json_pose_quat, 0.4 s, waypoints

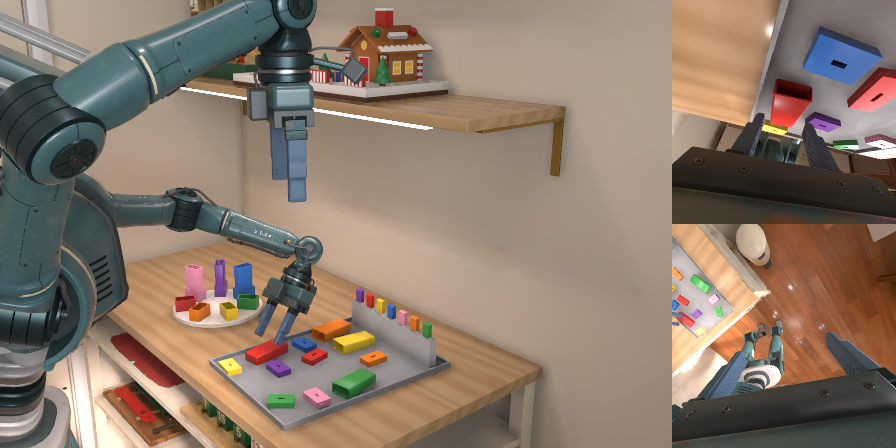R 388 -283 540, 0 0 -100, 0 -100 0, 110. L 437 306 54, -51 -31 -80, 52 -85 0, 54. Base. Camera 245 -1128 737, 23 93 -28, 97 -24 -1
{"right": {"position": [0.388, -0.283, 0.540], "rotation": [0.000, 1.000, 0.000, 0.000], "gripper": 0.110}, "left": {"position": [0.437, 0.306, 0.054], "rotation": [0.086, 0.913, 0.259, -0.303], "gripper": 0.054}, "base": [0.000, 0.000, 0.000]}

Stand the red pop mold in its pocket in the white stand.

{"left": {"position": [0.438, 0.306, 0.023], "rotation": [0.085, 0.913, 0.258, -0.303]}}
